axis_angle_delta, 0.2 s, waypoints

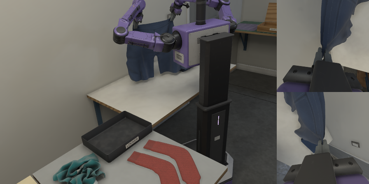R 508 -54 495, 57 9 -82, 82 0 57, 4. L 509 272 492, 57 0 -82, -82 0 -57, 11. Base. Camera -1249 964 900, 83 -31 -46, -40 -91 -10

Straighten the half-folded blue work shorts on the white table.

right position: -0.1 0.0 0.1; rotation: -0.47 -0.83 -0.29 0.6; gripper: 0.0
left position: -0.1 0.2 0.3; rotation: 0.22 -0.94 0.26 0.3; gripper: 0.0
base: 0.0 0.0 0.0
